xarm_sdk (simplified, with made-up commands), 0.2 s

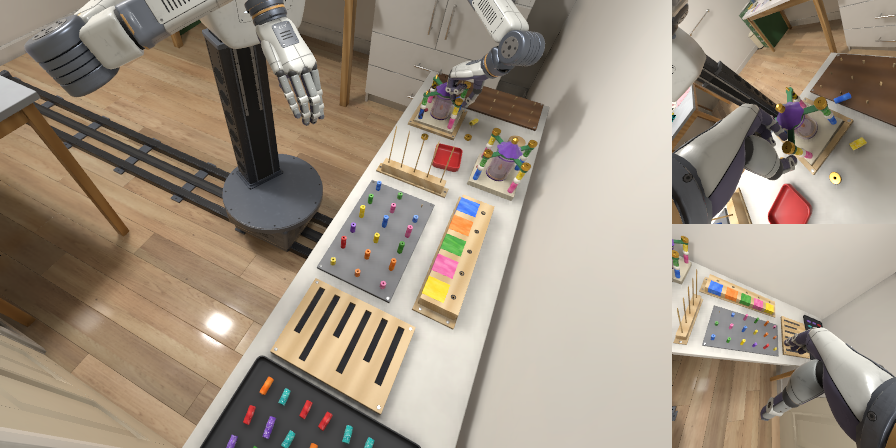R 504 -149 1088, 0 0 -100, 100 0 0, 96, tips 15 -12 123, 21 106 124, 4 106 125, -13 107 122, -28 104 102. L 552 340 917, 0 0 -100, 100 3 0, 15, tips 15 -26 124, 15 -68 125, 7 -44 74, -10 -40 66, -21 -39 59. Base. Camera 1014 -471 1517, -44 38 -81, 61 79 4
right.set_servo_cartesian([503.6, -148.8, 1088.5, -180.0, 0.0, 90.0])
right.set_gripper_position(850)
right.move_thumb(14.9, -12.0, 123.1)
right.move_index(21.1, 105.6, 124.2)
right.move_middle(3.9, 106.3, 125.3)
right.move_ring(-12.5, 106.7, 121.6)
right.move_little(-28.1, 104.4, 102.2)
left.set_servo_cartesian([551.6, 340.2, 917.3, -179.9, 0.1, 91.5])
left.set_gripper_position(134)
left.move_thumb(14.9, -25.7, 124.3)
left.move_index(15.2, -67.8, 125.1)
left.move_middle(6.7, -43.9, 74.1)
left.move_ring(-9.6, -40.1, 66.1)
left.move_little(-21.3, -39.4, 59.4)
base.move(0.0, 0.0, 0.0)

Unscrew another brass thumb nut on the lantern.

right.set_servo_cartesian([503.8, -148.8, 1088.2, -180.0, 0.0, 90.0])
left.set_servo_cartesian([551.8, 340.3, 917.3, -179.9, 0.1, 91.5])
left.set_gripper_position(72)
left.move_thumb(14.9, -30.5, 124.3)
left.move_index(15.2, -63.9, 125.1)
left.move_middle(6.7, -44.0, 74.3)
left.move_ring(-9.7, -40.7, 65.6)
left.move_little(-21.3, -39.6, 59.4)
base.move(-0.2, -0.1, 0.0)
